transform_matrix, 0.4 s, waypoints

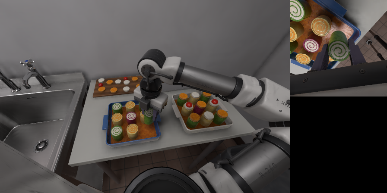R 509 118 130, 0 1 -100, -20 -98 -1, 41. Base. Head 22 45. Camera 245 30 510, 66 26 -71, 37 -93 0
matrix: 0.979 -0.205 0.000 0.509 -0.205 -0.979 0.008 0.118 -0.001 -0.008 -1.000 0.130; gripper: 0.041
base: 0.000 0.000 0.000
head: 0.384 0.786

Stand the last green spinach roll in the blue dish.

matrix: 0.975 -0.223 -0.005 0.493 -0.223 -0.975 0.004 0.116 -0.006 -0.002 -1.000 0.112; gripper: 0.039
